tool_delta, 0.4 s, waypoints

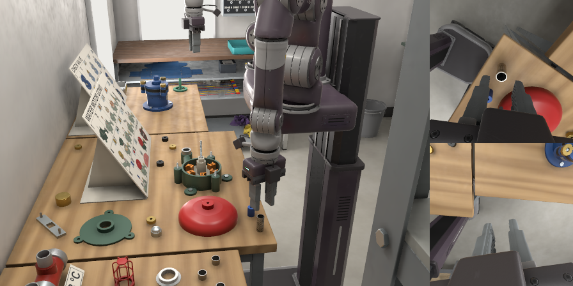R -79 382 1644, 0 100 1, -38 -1 92, 23. L 115 596 909, 0 100 0, -87 0 -49, 34. Base. Camera 1545, 0 43 90, 100 1 0

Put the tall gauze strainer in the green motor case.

R500500500 L497501542 B500500500
